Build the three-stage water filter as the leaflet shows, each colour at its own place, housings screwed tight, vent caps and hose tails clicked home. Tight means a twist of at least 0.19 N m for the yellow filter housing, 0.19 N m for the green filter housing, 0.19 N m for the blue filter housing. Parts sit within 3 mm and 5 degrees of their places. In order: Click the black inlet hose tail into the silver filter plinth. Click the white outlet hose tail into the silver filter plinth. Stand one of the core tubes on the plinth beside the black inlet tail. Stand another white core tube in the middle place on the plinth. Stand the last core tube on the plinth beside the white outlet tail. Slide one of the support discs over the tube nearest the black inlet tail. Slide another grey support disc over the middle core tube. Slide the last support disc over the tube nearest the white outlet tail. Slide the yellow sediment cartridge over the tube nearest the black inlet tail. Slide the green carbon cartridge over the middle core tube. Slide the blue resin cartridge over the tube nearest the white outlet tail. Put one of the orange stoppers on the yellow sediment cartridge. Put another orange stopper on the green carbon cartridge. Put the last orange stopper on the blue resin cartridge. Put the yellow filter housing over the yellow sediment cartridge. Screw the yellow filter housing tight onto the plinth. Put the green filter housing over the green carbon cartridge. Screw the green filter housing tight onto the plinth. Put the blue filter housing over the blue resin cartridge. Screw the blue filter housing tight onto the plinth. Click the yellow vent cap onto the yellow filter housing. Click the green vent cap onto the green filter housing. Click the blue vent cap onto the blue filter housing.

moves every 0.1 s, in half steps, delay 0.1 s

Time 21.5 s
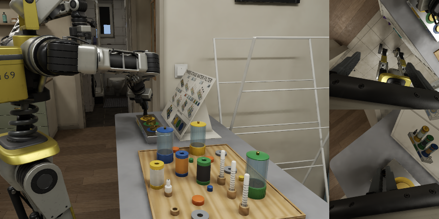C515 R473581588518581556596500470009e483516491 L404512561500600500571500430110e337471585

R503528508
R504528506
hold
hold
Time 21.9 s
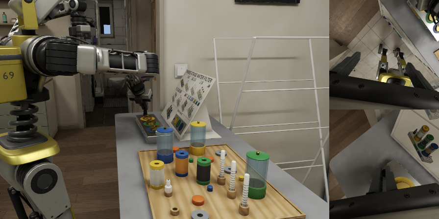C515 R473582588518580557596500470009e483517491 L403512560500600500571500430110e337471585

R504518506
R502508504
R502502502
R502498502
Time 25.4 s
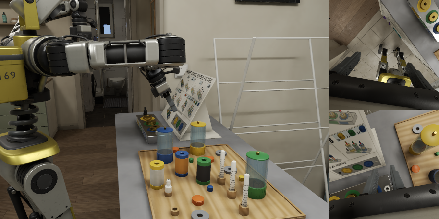C515 R509564510547588504509500400028e502503439 L404512561500600500571500430110e337471585

R512492413500538504500
R508492410500538504500
R506492412500536504500
R504494412500536504500
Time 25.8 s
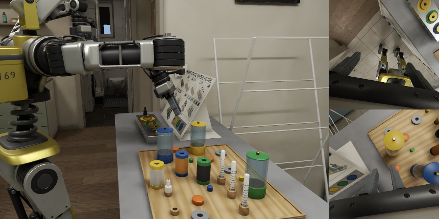C515 R512562491544589492481500402028e500504425 L404512561500600500571500430110e337471585

R502494412502536504500
R500496412502536504500
R496502412502538504500
R494508411502538504500
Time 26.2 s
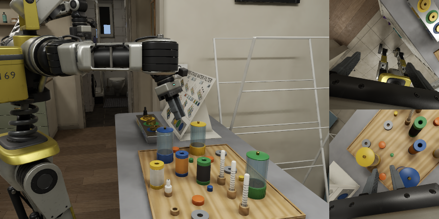C515 R513561472537591482455500411028e495505410 L404512561500600500571500430110e337471585

R490514411502536504500
R488518411502536504500
R486520411502536504500
R486518411502536502500
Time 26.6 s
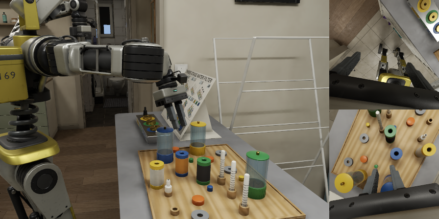C515 R511564452528592474432500427028e486507395 L404512561500600500571500430110e337471585

R484518411502538502500
R480520410502538502500e431512447
R476522408504536502500e423514447
R474524408504532502500e417514450
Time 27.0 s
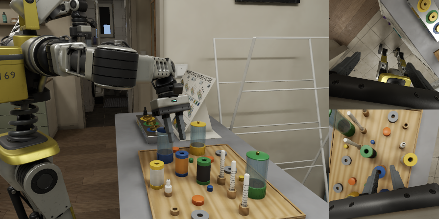C515 R508568432518593469414500449028e472509382 L404512561500600500571500430110e337471585

R474534410502520502500
R477544422500508500500
R484548447
R492544473
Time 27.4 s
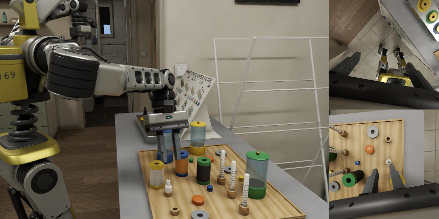C515 R502576413512594469407500464028e455510373 L404512561500600500571500430110e337471585

R499528490
hold
hold
hold
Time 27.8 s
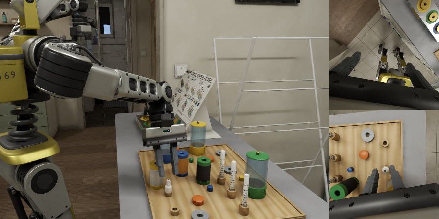C515 R501582410512594468407500464028e453509372 L404512561500600500571500430110e337471585

R500518502
R498534502
R500534502e512506505
R500524502
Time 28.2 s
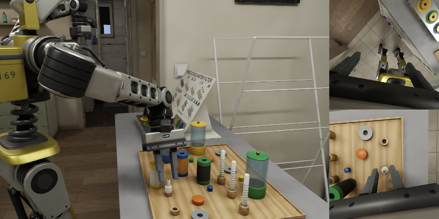C515 R501586410512594468407500464028e454509373 L404512561500600500571500430110e337471585

R500512500
hold
hold
R500500500500500500472
hold
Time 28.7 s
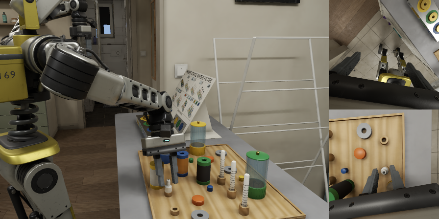C515 R501589410512594468407500464028e455510373 L404512561500600500571500430110e337471585

hold
hold
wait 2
R500470500
R502442504500498500500
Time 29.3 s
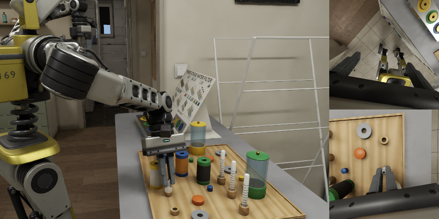C515 R501589410513594468407500464009e455510373 L404512561500600500571500430110e337471585

R507432519500490500500
R515434539500478500500e514502505
R520444554498470500500e531506512
R522456560498464500500
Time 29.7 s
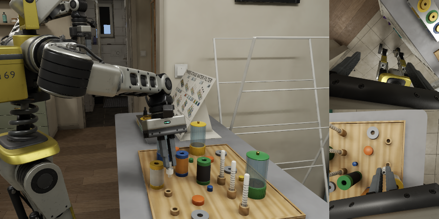C515 R503575414515594470410500456009e454509373 L404512561500600500571500430110e337471585

R522464564500462500500
R520468563500464500500
R518470563500464500500
R516472563500464500500
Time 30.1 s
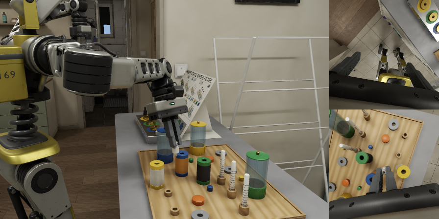C515 R507567428523594474425500433009e464509377 L404512561500600500571500430110e337470585

R512476563502464500500
R510478563502462500500
R510478563500462500500
R508478563500464500500
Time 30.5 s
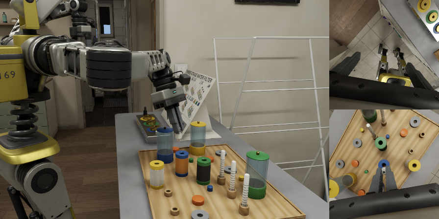C515 R509562440528594481444500417009e472508383 L404512561500600500571500430110e337470585

R504478562500464500500
R502480564500464500500
R500484564500464500500
R500486562500464500500
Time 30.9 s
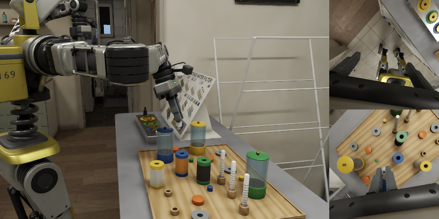C515 R511556455533594490472499404009e481507390 L404512561500600500571500430110e337470585

R496492562500462500500
R494500562502462500500
R492510562502464500500
R490516561500464500500
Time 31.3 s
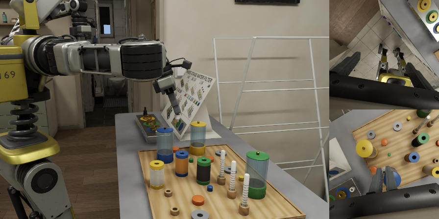C515 R510554468534594498497499400009e487506397 L404512561500600500571500430110e337470585

R486522561500464500500
R486524561500464500500
R484524561500462500500e523494540 Le500502500
R482526561500462500500
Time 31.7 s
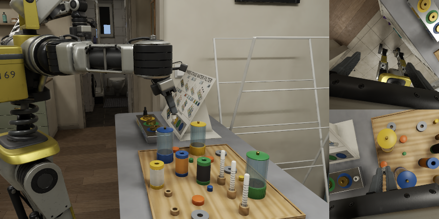C515 R507559483533594509528499404009e493506406 L404512561500600500571500430110e337470585

R478524561502464500500
R476526561500464502500
R474526560500464500500
R472526560500464500500
